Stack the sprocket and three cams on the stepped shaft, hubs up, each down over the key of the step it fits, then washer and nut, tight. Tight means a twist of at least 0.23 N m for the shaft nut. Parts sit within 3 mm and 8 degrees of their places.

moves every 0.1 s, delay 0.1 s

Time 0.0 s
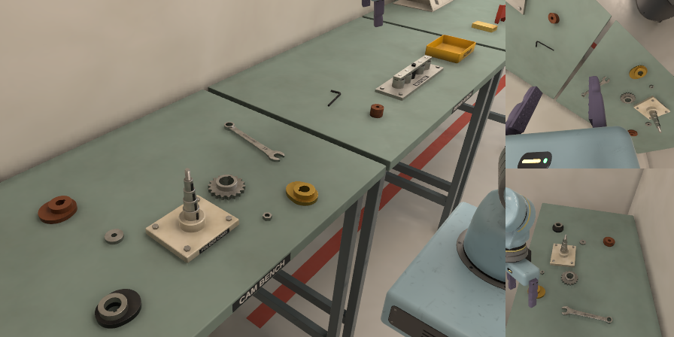C535 R558576487516596521513519403072e595508412

hold
B500500504
B500500514
B500500529
B500500542
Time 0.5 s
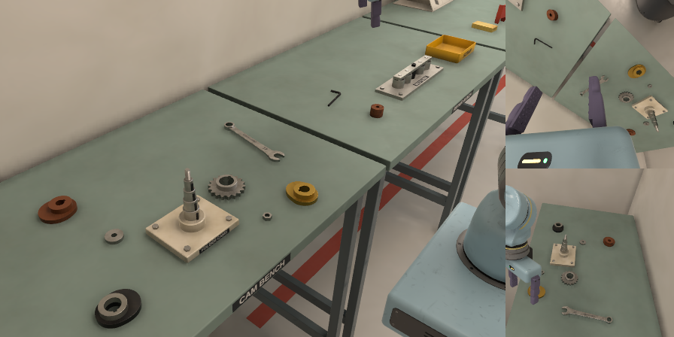C535 R555576485516596521516519403072e595508411

B500500554
B500500563
B500500569
B500500572
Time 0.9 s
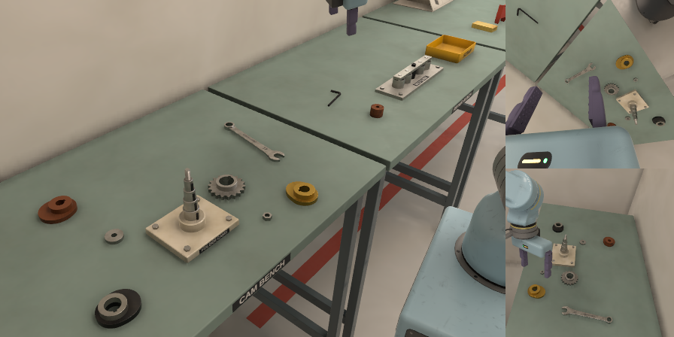C535 R540576473512596524532519407072e592508407

B500500574
B500500571
B500500564
B500500556
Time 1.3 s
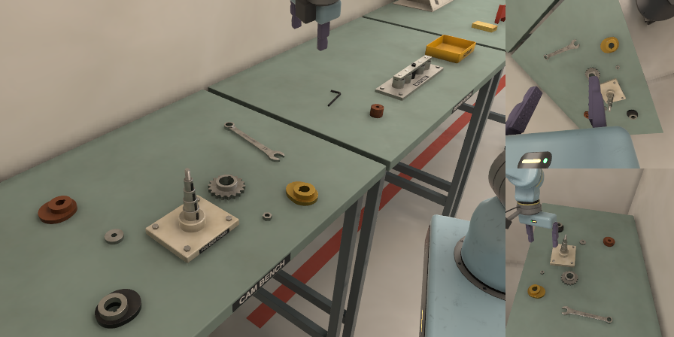C535 R524576453507596526551519416072e589508401

B500500546
B500500533
B500500520
hold
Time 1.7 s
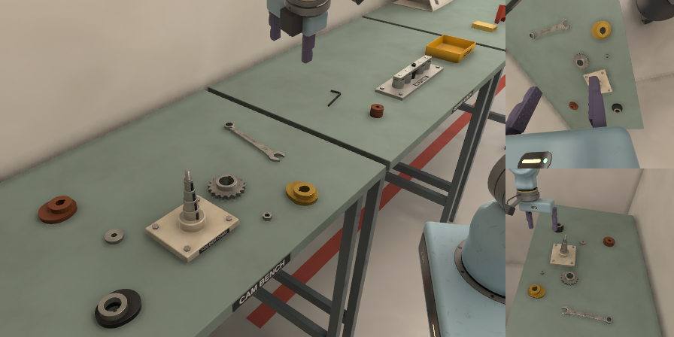C535 R517576441503596527562519423072e588508397

hold
hold
hold
hold
R494500501498507503500
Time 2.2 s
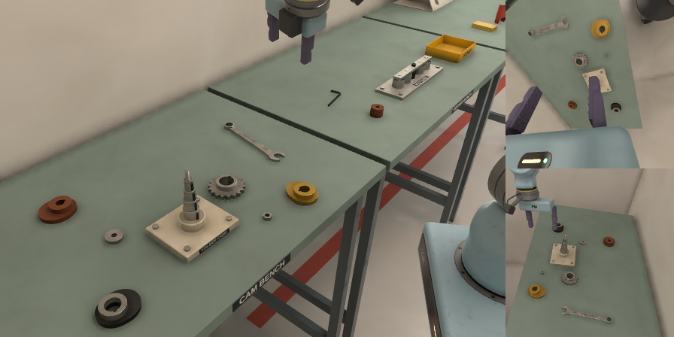C535 R517576441503596526562519424072e588508396

R486502503496516506500
R475513505493527509500
R466524506490537512500
R461533509487544513500
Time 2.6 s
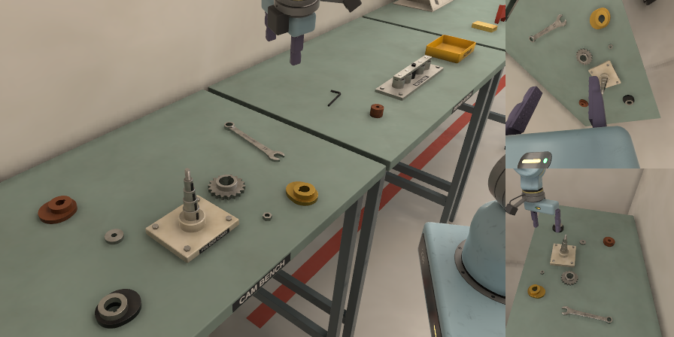C535 R511579442501598520541518411072e581509396

R461536510485548512496
R463538512483550510500
R464539513482550508500
R467539514481549505500e453528514
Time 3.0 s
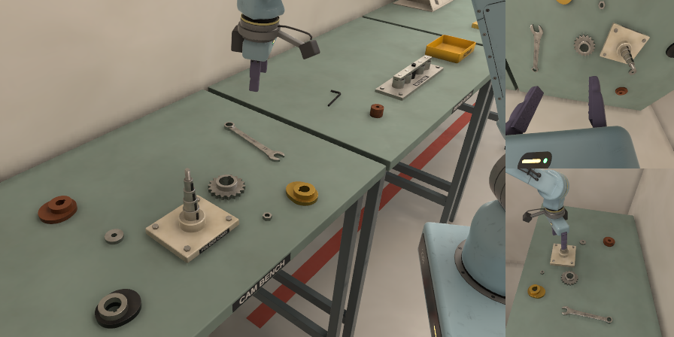C535 R494594446491600500471498404068e560517399

R470541515479549502500
R473544515478549499500
R477545516476549497500
R481547515475547494500
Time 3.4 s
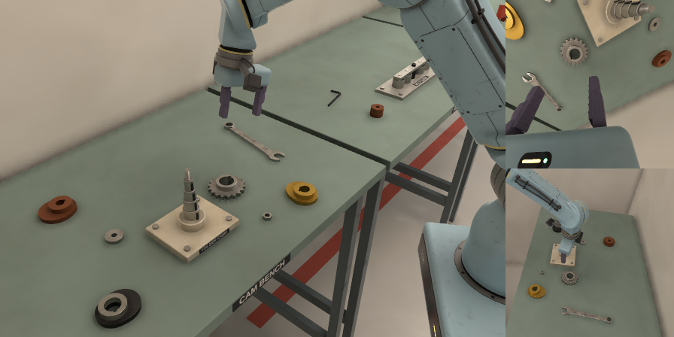C535 R481612452481596480415474453068e541530407

R485549515475545492500
R490549512475542490500
R495547510476538489500
R498538507481529491500e482534517
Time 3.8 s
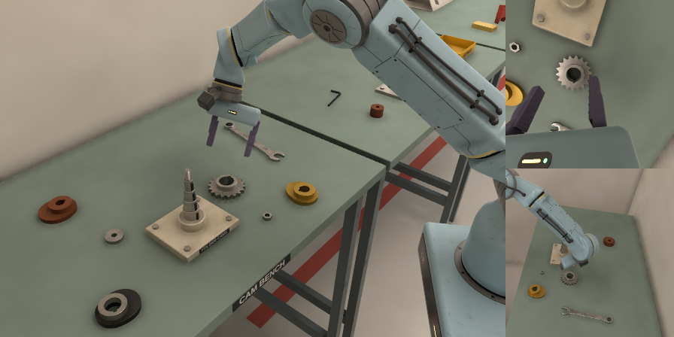C535 R474633458472588461405482527068e527548418

R500526503488517494500
R501513500494508497500
hold
hold
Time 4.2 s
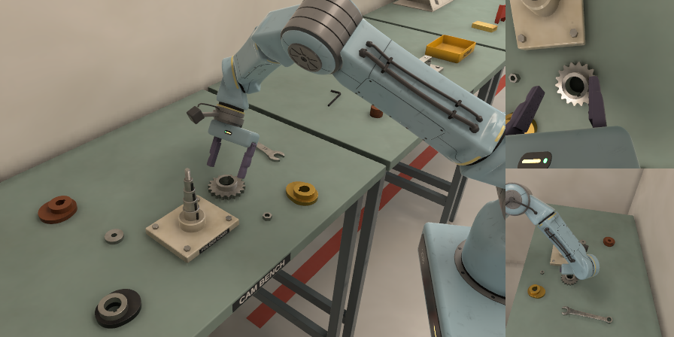C535 R473645460468582453417500556068e521559424

hold
R503507500
R506513500500500500487
R505514500
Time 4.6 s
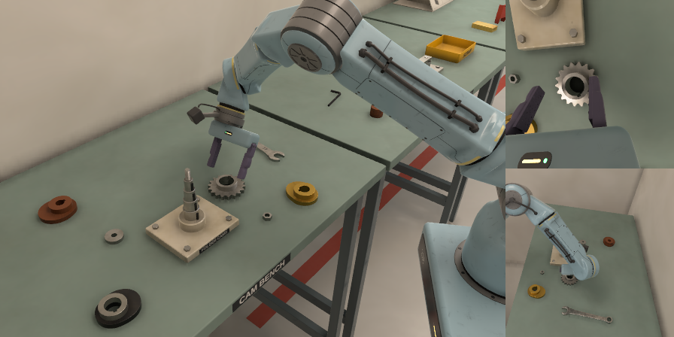C535 R474646460468582453417500556068e521559424

R502511500
R501509499
R501508499
R501507500
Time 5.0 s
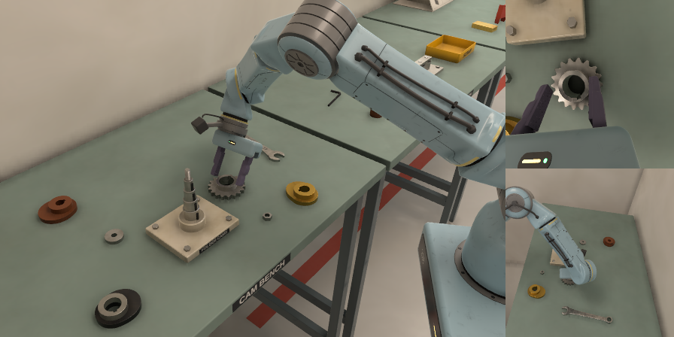C535 R475651460468582453417500556055e520561425

R501506500
hold
hold
R500500500500500500460
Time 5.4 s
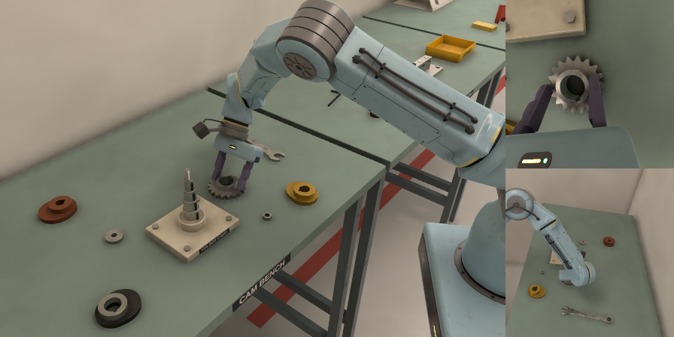C535 R476654460468582453417500556055e519562425

R500500500500500500460
R500500500500500500460
R500500500500500500460
R499500500500500500490
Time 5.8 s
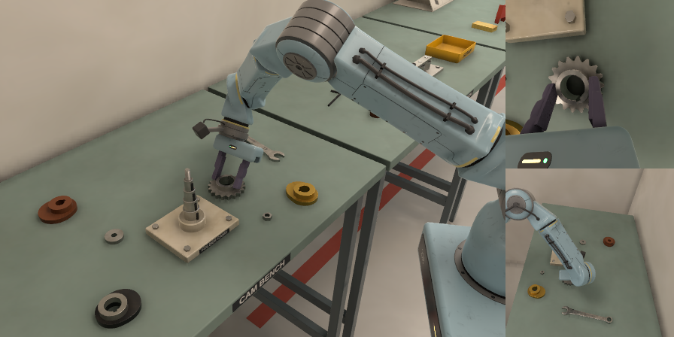C535 R476654460468582453417500556045e519562425

R499500500500500500490
R500500500500500500490
hold
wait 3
R500489501500506500500
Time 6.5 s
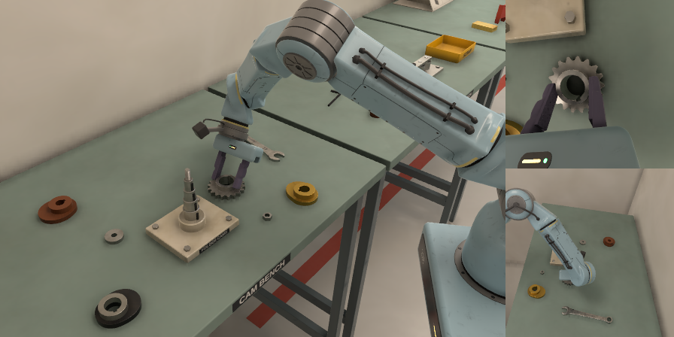C535 R476654460468582453417500556045e519563425

R501476501500514500500
R502462501500527501500
R502454500500538500500e511465457
R502450495500543500500e512465443
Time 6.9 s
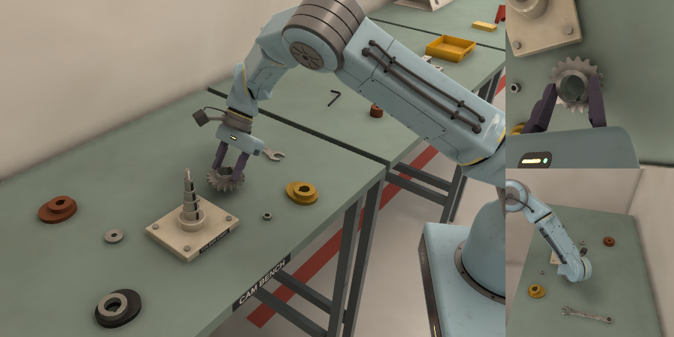C535 R476645460458582461432500573045e522555419

R501453489500543500500e513470438
R499460485500540500500e517474440
R497466481500536500500e516482441
R496471479500533500500
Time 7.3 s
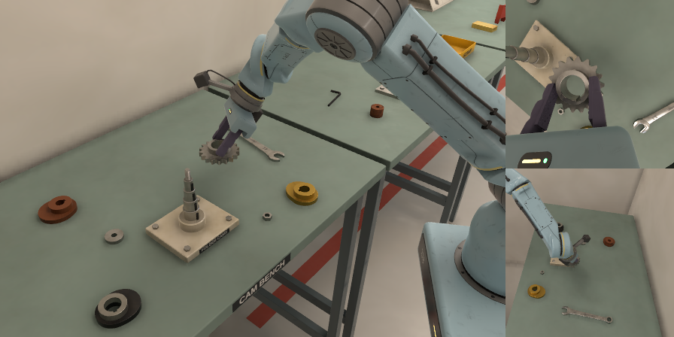C535 R476625457443582494489500599045e528541394

R494476476500532500500
R494481474501530500500e500523430
R493483472501529500500e491545424
R491488470501529500500e492551431
